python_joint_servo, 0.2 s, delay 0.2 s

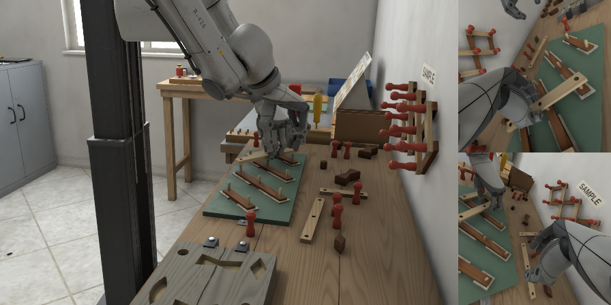R joints 51 98 -106 123 -31 -3 98, 404 -371 1001, 0 0 -100, 74 67 0, 45, tips 14 20 134, 26 82 135, 7 81 135, -11 44 71. L joints 32 19 -87 115 0 -72 50, 372 -106 894, 6 4 -100, -63 78 0, 18, tips 16 -33 134, 26 -66 136, 7 -67 135, -11 -46 60. Torso joints 894. Camera 413 -1218 1275, -14 94 -33, 99 14 0
right.servo_j([0.882, 1.717, -1.844, 2.139, -0.540, -0.054, 1.707])
right.gripper.move(0.045)
right.move_thumb(0.014, 0.020, 0.134)
right.move_index(0.026, 0.082, 0.135)
right.move_middle(0.007, 0.081, 0.135)
right.move_ring(-0.011, 0.044, 0.071)
left.servo_j([0.551, 0.338, -1.513, 2.010, 0.007, -1.258, 0.881])
left.gripper.move(0.018)
left.move_thumb(0.016, -0.033, 0.134)
left.move_index(0.026, -0.066, 0.136)
left.move_middle(0.007, -0.067, 0.135)
left.move_ring(-0.011, -0.046, 0.060)
torso.move(0.894)

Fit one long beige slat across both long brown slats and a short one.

right.servo_j([0.882, 1.716, -1.844, 2.138, -0.540, -0.055, 1.707])
right.move_thumb(0.013, 0.019, 0.134)
right.move_index(0.026, 0.081, 0.135)
left.servo_j([0.544, 0.343, -1.526, 1.981, -0.011, -1.215, 0.895])
left.gripper.move(0.003)
left.move_thumb(0.017, -0.044, 0.131)
left.move_index(0.025, -0.060, 0.134)
left.move_middle(0.007, -0.061, 0.133)
